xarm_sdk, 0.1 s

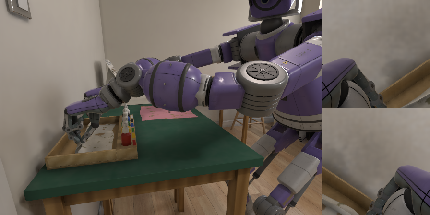R 762 -145 57, 34 -4 -94, 93 -10 34, 0, tips 16 27 123, 22 43 123, 6 41 123, -10 43 56. L 782 44 57, 34 -4 -94, -94 10 -34, 0, tips 16 -29 123, 22 -43 123, 5 -42 122, -10 -43 56. Base. Camera 677 544 259, -26 -93 -26, -96 28 -3
right.set_servo_cartesian([761.9, -144.6, 56.7, 160.0, 0.1, 83.8])
right.set_gripper_position(0)
right.move_thumb(15.9, 27.0, 123.1)
right.move_index(21.8, 42.6, 122.7)
right.move_middle(5.6, 41.5, 122.8)
right.move_ring(-9.8, 42.8, 55.5)
left.set_servo_cartesian([782.1, 44.4, 56.6, -160.1, 0.0, -96.1])
left.set_gripper_position(0)
left.move_thumb(15.7, -29.4, 122.5)
left.move_index(22.2, -42.8, 122.9)
left.move_middle(5.2, -41.6, 122.4)
left.move_ring(-10.1, -42.8, 55.8)
base.move(0.0, 0.0, 0.0)

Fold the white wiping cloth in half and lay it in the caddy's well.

right.set_servo_cartesian([778.3, -145.6, 38.1, 159.7, 0.0, 83.8])
right.set_gripper_position(3)
right.move_thumb(15.8, 29.2, 122.9)
right.move_index(21.6, 41.8, 122.3)
right.move_middle(5.6, 41.8, 122.6)
right.move_ring(-9.8, 42.9, 55.4)
left.set_servo_cartesian([799.0, 42.1, 38.7, -159.8, 0.0, -96.0])
left.set_gripper_position(4)
left.move_thumb(15.7, -31.5, 122.0)
left.move_index(21.8, -41.8, 122.4)
left.move_middle(5.2, -41.4, 122.3)
left.move_ring(-10.1, -42.0, 56.4)
